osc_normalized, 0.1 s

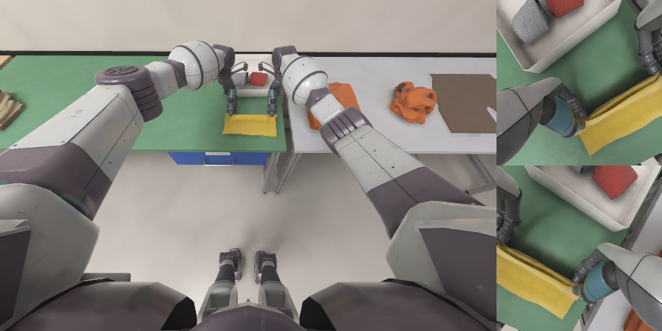R 758 -126 850, -73 3 -68, 68 -3 -73, 0, tips 24 50 152, 32 70 155, 6 66 153. L 762 90 851, -73 2 -68, -68 2 73, 0, tips 23 -50 153, 34 -68 154, 5 -67 153. Base. Head 0 63. Camera 110 0 1515, 45 0 -89, 0 -100 0

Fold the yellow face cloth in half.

[0.025, 0.000, -0.023, 0.003, 0.007, 0.005, 1.00, 0.000, 0.000, 0.000, 0.000, 0.000, 0.000, 0.000, 0.000, 0.000, 0.027, 0.002, -0.021, -0.004, 0.009, 0.004, 1.00, 0.000, 0.000, 0.000, 0.000, 0.000, 0.000, 0.000, 0.000, 0.000, 0.000, 0.000, 0.000, 0.000, 0.000]
